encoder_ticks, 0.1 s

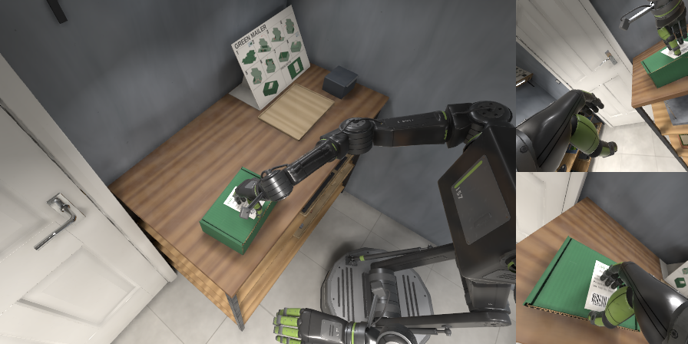R joints 75 1 -73 52 37 -89 82, 638 -30 957, -7 5 -100, 82 -57 -9, 62, tips 15 9 124, 21 89 125, 4 85 125, -12 85 121, -27 87 109. L joints 27 76 -38 131 23 -51 61, 478 286 1016, 41 -3 -91, -91 10 -41, 70, tips 15 -5 124, 21 -89 126, 4 -89 125, -12 -90 121, -27 -89 109. Torso joints 467. Base. Camera 553 398 1770, 8 -57 -82, -99 -14 0
2907,2055,1216,2640,2467,1032,2985,62,15,9,124,21,89,125,4,85,125,-12,85,121,-27,87,109,2360,2910,1615,3542,2311,1467,2747,70,15,-5,124,21,-89,126,4,-89,125,-12,-90,121,-27,-89,109,467,0,0,2048

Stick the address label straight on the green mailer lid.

2904,2056,1216,2648,2467,1026,2990,69,15,6,124,21,94,125,4,88,125,-12,88,121,-28,89,109,2360,2909,1615,3541,2312,1467,2747,70,15,-5,124,21,-89,126,4,-89,125,-12,-90,121,-27,-89,109,467,0,0,2048
